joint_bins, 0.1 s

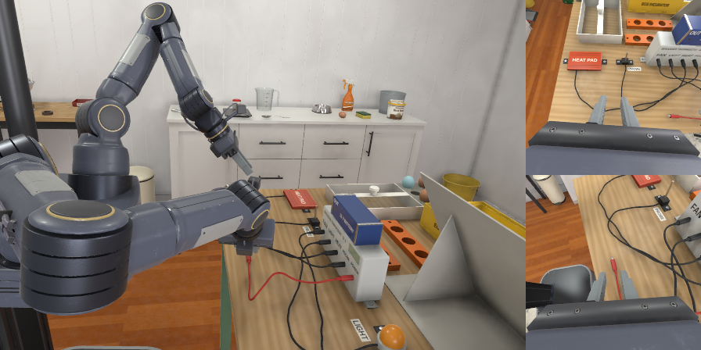R joints 47 71 65 108 116 -44 -40, 445 -51 66, 5 63 -78, 100 -9 0, 26. L joints 41 28 55 134 70 -45 97, 439 210 156, 63 4 -78, 6 -100 0, 26. Torso joints 523. Base. Camera 429 -759 524, 5 93 -37, 100 -3 6

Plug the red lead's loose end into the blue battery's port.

122 135 126 122 127 125 120 61 128 128 128 128 128 128 128 59 128 128 128 128
